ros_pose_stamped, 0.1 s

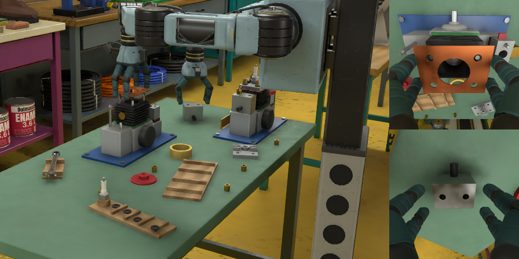R 420 -359 74, 0 0 -100, 91 43 0, 75, tips 19 -46 131, 19 46 131, -19 46 132, -19 -46 132. L 510 -28 178, -1 0 -100, -19 -98 0, 91, tips 19 53 131, 19 -54 132, -19 -54 131, -19 54 132. Base. Camera -150 1585 648, 26 -91 -32, -96 -29 3
right_pose: {position: {x: 0.4198, y: -0.3590, z: 0.0739}, orientation: {x: -0.536, y: -0.844, z: -0.001, w: 0.000}}
right_gripper: {position: 0.0754}
right_thumb: {thumb_x: 0.0186, thumb_y: -0.0459, thumb_z: 0.1311}
right_index: {index_x: 0.0186, index_y: 0.0457, index_z: 0.1313}
right_middle: {middle_x: -0.0186, middle_y: 0.0460, middle_z: 0.1315}
right_ring: {ring_x: -0.0186, ring_y: -0.0456, ring_z: 0.1316}
left_pose: {position: {x: 0.5105, y: -0.0279, z: 0.1775}, orientation: {x: 0.996, y: -0.093, z: -0.004, w: 0.001}}
left_gripper: {position: 0.0909}
left_thumb: {thumb_x: 0.0185, thumb_y: 0.0528, thumb_z: 0.1311}
left_index: {index_x: 0.0186, index_y: -0.0543, index_z: 0.1317}
left_middle: {middle_x: -0.0186, middle_y: -0.0536, middle_z: 0.1312}
left_ring: {ring_x: -0.0186, ring_y: 0.0536, ring_z: 0.1319}
base: {forward: 0.0000, left: 0.0000, turn_left: 0.000}

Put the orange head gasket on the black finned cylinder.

right_pose: {position: {x: 0.4198, y: -0.3589, z: 0.0740}, orientation: {x: -0.536, y: -0.844, z: -0.001, w: 0.000}}
right_gripper: {position: 0.0759}
right_thumb: {thumb_x: 0.0186, thumb_y: -0.0457, thumb_z: 0.1313}
right_index: {index_x: 0.0186, index_y: 0.0456, index_z: 0.1315}
right_middle: {middle_x: -0.0186, middle_y: 0.0464, middle_z: 0.1316}
right_ring: {ring_x: -0.0186, ring_y: -0.0460, ring_z: 0.1316}
left_pose: {position: {x: 0.5099, y: -0.0284, z: 0.1698}, orientation: {x: 0.996, y: -0.093, z: -0.005, w: 0.003}}
left_gripper: {position: 0.0759}
left_thumb: {thumb_x: 0.0185, thumb_y: 0.0433, thumb_z: 0.1320}
left_index: {index_x: 0.0186, index_y: -0.0406, index_z: 0.1335}
left_middle: {middle_x: -0.0186, middle_y: -0.0386, middle_z: 0.1329}
left_ring: {ring_x: -0.0186, ring_y: 0.0411, ring_z: 0.1334}
base: {forward: 0.0000, left: -0.0001, turn_left: 0.000}
